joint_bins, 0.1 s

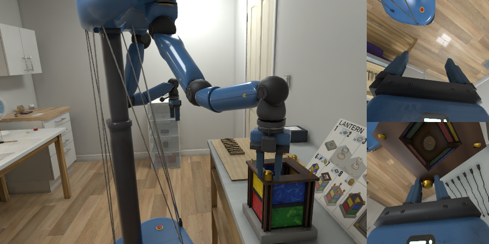R joints 81 41 61 0 -102 56, 175 -793 207, 0 0 -100, 69 -72 0, 33. L joints 9 -25 134 0 -109 -9, 271 244 148, 0 0 -100, 0 100 0, 94. Torso joints 833. Base. Camera -248 -1283 512, 34 91 -24, 93 -36 -5

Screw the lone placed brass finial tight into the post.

128 127 129 128 128 87 90 128 128 128 128 128 128 255 128 128 128 128
